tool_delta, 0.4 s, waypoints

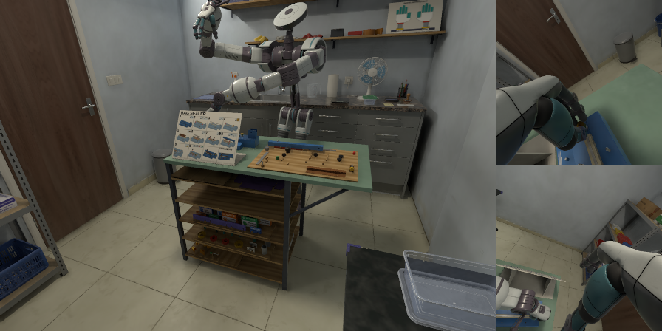R -243 -100 1715, 0 100 0, -63 0 -78, 119, tips 21 -14 152, 30 130 154, 6 130 155. L -283 480 1691, 0 100 -2, 94 -1 -35, 8, tips 22 -43 152, 34 -71 154, 9 -71 154. Base. Camera 1395, -2 41 91, 100 4 0

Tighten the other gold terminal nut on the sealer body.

R500500500t500500500 L500500501501500555492t500489496i498506498m500505498
